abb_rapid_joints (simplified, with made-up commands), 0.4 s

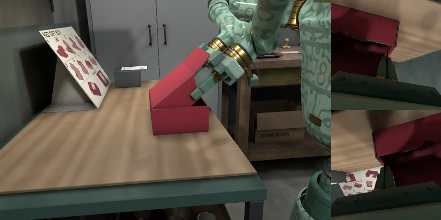R joints 115 39 -114 134 65 -96 135, 514 -141 971, 77 2 -63, -2 100 0, 2. L joints 131 11 -127 125 74 -86 153, 513 52 971, 77 1 -64, -1 100 0, 2. Torso joints 264. Base. Camera 628 738 1163, -5 -95 -32, -100 7 -4
T_ROB_R: MoveAbsJ [115.0,39.1,-114.2,134.2,64.7,-95.7,134.9], v10, fine, tool0;
T_ROB_R: g_MoveTo 1.9;
T_ROB_L: MoveAbsJ [130.9,10.6,-126.7,124.6,74.1,-85.9,152.8], v10, fine, tool0;
T_ROB_L: g_MoveTo 1.9;
Set_torso [264.4];
Set_base [0.0,0.0,0.0];

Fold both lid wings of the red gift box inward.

T_ROB_R: MoveAbsJ [115.1,38.9,-114.0,132.7,67.0,-93.9,132.4], v30, fine, tool0;
T_ROB_R: g_MoveTo 15.9;
T_ROB_L: MoveAbsJ [130.6,11.4,-126.1,123.4,75.9,-83.2,148.8], v20, fine, tool0;
T_ROB_L: g_MoveTo 0.0;
Set_torso [263.5];
Set_base [0.2,0.0,0.0];
